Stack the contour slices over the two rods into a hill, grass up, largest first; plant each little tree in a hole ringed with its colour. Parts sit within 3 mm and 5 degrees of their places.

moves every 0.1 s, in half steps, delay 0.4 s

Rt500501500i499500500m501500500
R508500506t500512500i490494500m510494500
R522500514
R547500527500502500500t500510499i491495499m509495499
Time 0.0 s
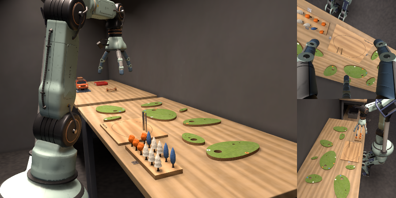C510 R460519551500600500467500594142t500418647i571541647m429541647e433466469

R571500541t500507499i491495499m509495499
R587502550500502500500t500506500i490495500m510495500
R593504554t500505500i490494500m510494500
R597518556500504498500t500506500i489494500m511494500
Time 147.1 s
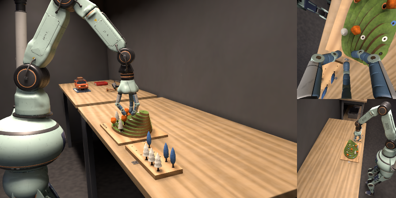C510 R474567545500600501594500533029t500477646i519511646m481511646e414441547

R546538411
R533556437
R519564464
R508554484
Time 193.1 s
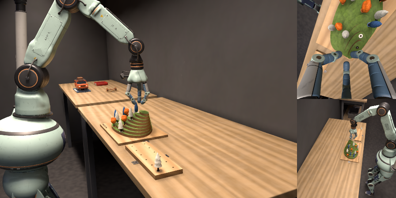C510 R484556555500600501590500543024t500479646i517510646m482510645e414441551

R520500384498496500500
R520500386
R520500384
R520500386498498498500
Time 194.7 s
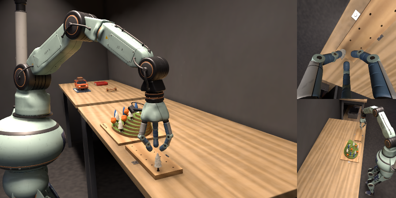C510 R502576457500600501587500549027t500478647i519511647m482511646e437475503

hold
hold
hold
R500500502
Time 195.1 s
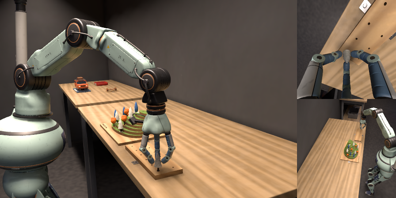C510 R502583454500600500587500549027t500478647i519511647m482511646e439482499

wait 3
R500502500t500502499i498499499m501499499
Rt500505498i494496497m506497498
Rt500510500i491495500m508495500
Rt500501500i498499500m501499500
Rt500503499i495497498m505497498
Rt500507495i490494493m510494493
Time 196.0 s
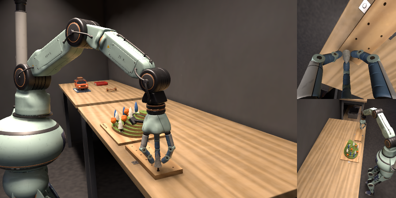C510 R502583454500600500587500549027t500479646i519511646m482511646e439481499

hold
Rt500509497i490494495m511494495
Rt500508497m510495495
hold
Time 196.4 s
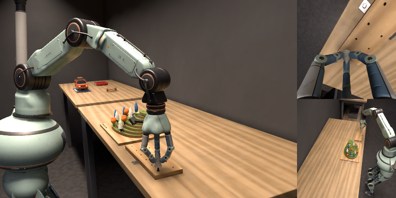C510 R502583454500600500587500549017t500483646i514508646m486508646e439481499

Rt500508496
hold
R500498500
R500484500
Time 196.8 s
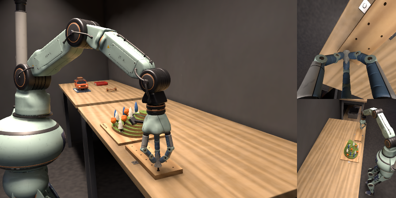C510 R502583454500600500587500549014t500485645i512507645m487507645e439481499

R500464500
R500440506
R498420516
R493412546
R488412578
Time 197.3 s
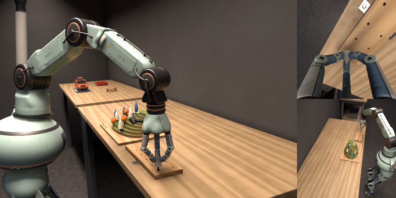C510 R503581454500600500587500549014t500485645i512507645m487507645e439481500

R484430602
R480454616
R480478622
R480494622
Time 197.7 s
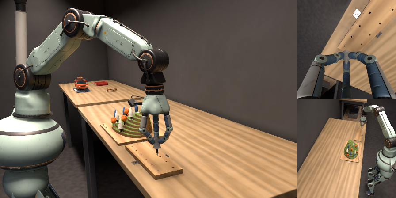C510 R502566459501600500587499549014t500485645i512507645m487507645e435470505

R480500624
R480500622
R480500622
R480500622
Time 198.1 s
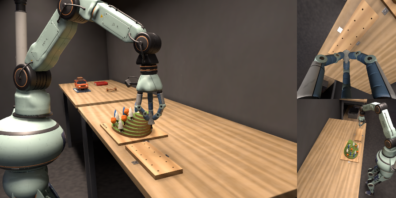C510 R497555483501600500587499549014t500485645i512507645m487507645e428455520

R480500622
R480500622
R480500622
R480500622
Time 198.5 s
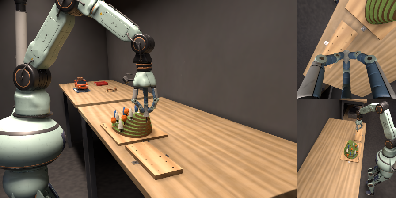C510 R493555510501600499587500549014t500485645i512507645m487507645e422447533

R480500622
R482500620i490493494m510495495
R482504612
R484508602
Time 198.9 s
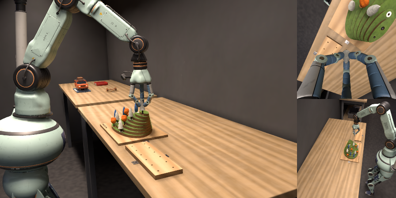C510 R488555538501600499587500549014t500485645i512507645m487507645e417442544

R489516574
R495520544
R498514518
hold
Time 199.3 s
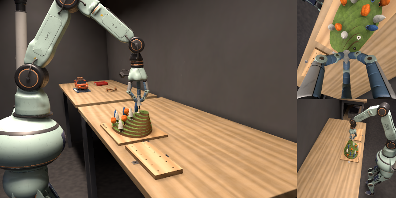C510 R483555564500600499587500549014t500485645i512507645m487507645e413441553

R500500500
hold
hold
R500506498
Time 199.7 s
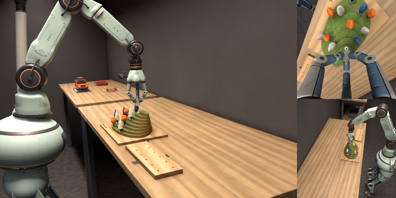C510 R481558575500600500587500549014t500485645i512507645m487508645e415442558

R500512498
R500514500
R500512500
R500508500
hold
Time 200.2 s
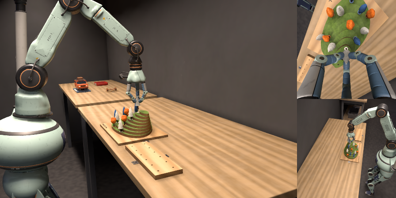C510 R481559575500600500587500549014t500485645i512507645m487508645e415442558

hold
hold
R500506500
R500512500t500506497i492495496m507496497
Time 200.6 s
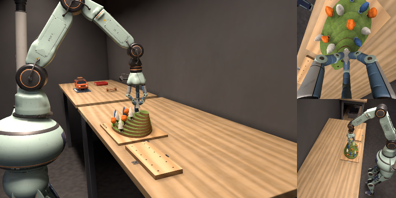C510 R481561575500600500587500549014t500485645i512507645m487508645e416443558

Rt500502499i497498499m502499499
R500502502t500499500i501500500m499500500
Rt500497500i503501500m497502500
Rt500497500i503501500
hold
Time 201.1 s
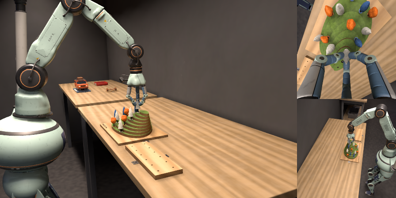C510 R481563575500600500587500549014t500485645i512507645m487508645e417444558

Rt500498500i502502500
Rt500498501i502502501m498501501
Rt500498501i503502501m498501501
Rt500498501m498501501
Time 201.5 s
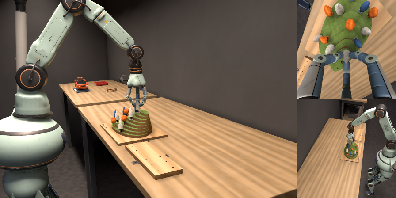C510 R481563575500600500587500549019t500482645i515508645m485509645e417444558

hold
R500498498
R496484498
R486464496
R464438491
R440420485t500494500i505503500m494503500
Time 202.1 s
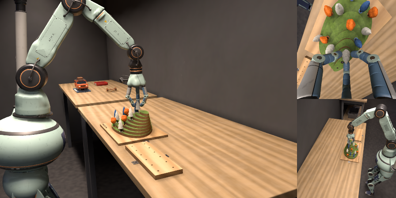C510 R481563575500600500587500549026t500479647i518511646m482510646e417444558

R432410483t500486500i513507500m487508500
R438412485t500487500
R460430491i508505500
R484450496
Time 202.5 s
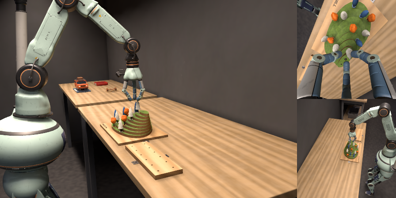C510 R476553574501600500587499549027t500478647i519511646m482511646e410440557

R498472500
R500492500
hold
hold
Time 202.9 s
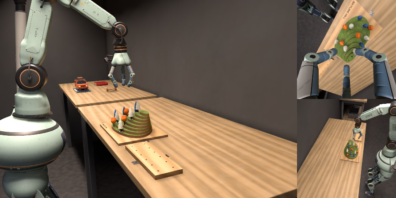C510 R464536571501600501587499549055t500465647i531517646m470518646e391432552

hold
hold
hold
hold
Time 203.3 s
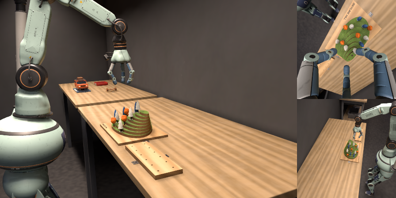C510 R464534571500600500587500549056t500464647i531518646m469518646e389431551

hold
hold
hold
hold
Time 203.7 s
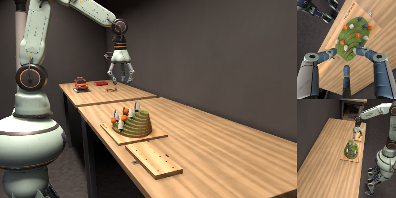C510 R464534571500600500587500549056t500464647i531518646m469518646e389431551

hold
hold
hold
hold
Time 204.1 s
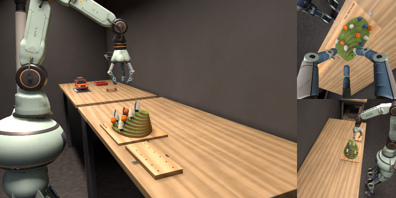C510 R464534571500600500587500549056t500464647i531518646m469518646e389431551

done
